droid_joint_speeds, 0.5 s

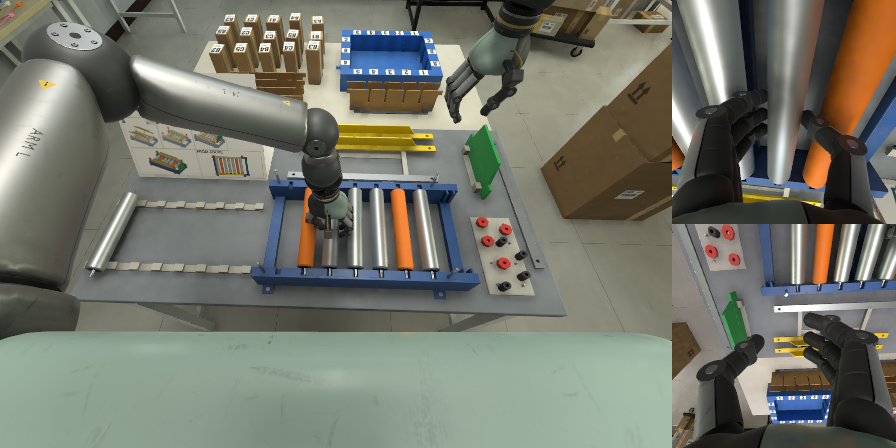R joints 130 29 -135 83 -72 36 45, 607 -283 317, 1 0 -100, 0 100 0, 45, tips 0 -32 145, 23 31 146, 0 31 146, -23 31 146. L joints 95 13 -116 101 -61 0 86, 466 12 67, 1 -6 -100, 3 100 -6, 35, tips 0 28 145, 23 -25 146, 0 -25 146, -23 -25 147. Torso joints 747. Base. Head 0 60. Camera 123 -1 677, 50 0 -87, 0 -100 0

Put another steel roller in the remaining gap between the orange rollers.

[0.00, 0.00, 0.00, 0.00, 0.00, 0.00, 0.00, 0.64, 0.000, 0.000, 0.000, 0.000, 0.000, 0.000, 0.000, 0.000, 0.000, 0.000, 0.000, 0.000, 0.03, 0.01, 0.02, 0.03, -0.03, 0.02, 0.02, 0.67, 0.000, 0.018, 0.003, 0.000, -0.013, 0.002, 0.000, -0.013, 0.002, 0.000, -0.013, 0.002, 0.000, 0.000, 0.000, 0.000, 0.00, 0.00]
